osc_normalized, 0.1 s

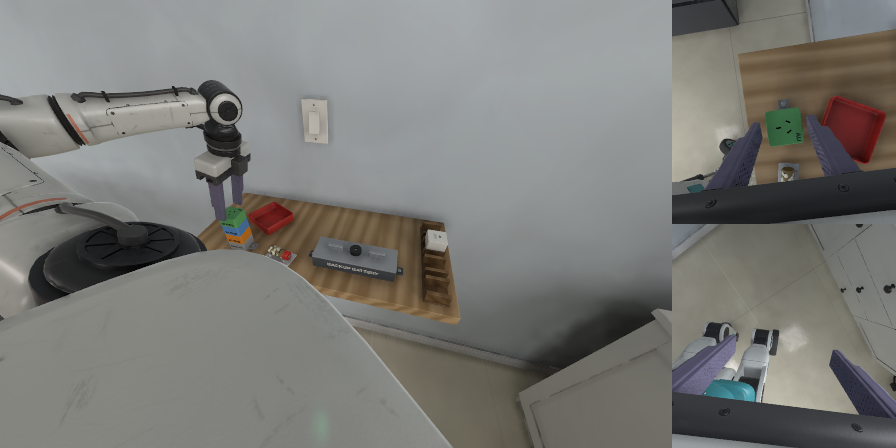R 295 -229 229, 0 0 -100, 0 -100 0, 128. L 168 621 138, -16 21 -96, 77 64 1, 62. Base. Head 55 40. Camera 119 69 483, 44 63 -64, 82 -58 0

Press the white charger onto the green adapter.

[0.000, 0.000, 0.000, 0.000, 0.000, 0.000, -1.00, 0.082, -0.067, 0.046, -0.005, 0.001, -0.032, 0.04, 0.000, 0.000, 0.000, 0.000, 0.000]
